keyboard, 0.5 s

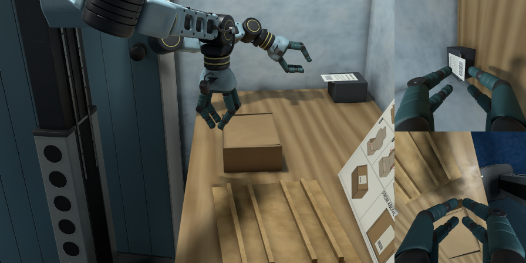R 30 444 1062, 0 100 0, -93 0 38, 5, tips 18 -10 131, 19 11 131, -19 10 131, -19 -10 131. L 341 469 1601, 84 55 -3, -54 84 2, 26, tips 19 21 131, 19 -21 131, -19 -21 131, -19 21 131. Base. Camera 610, -2 40 91, 100 5 0

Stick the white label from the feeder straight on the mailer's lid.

L> d46 f49 w19
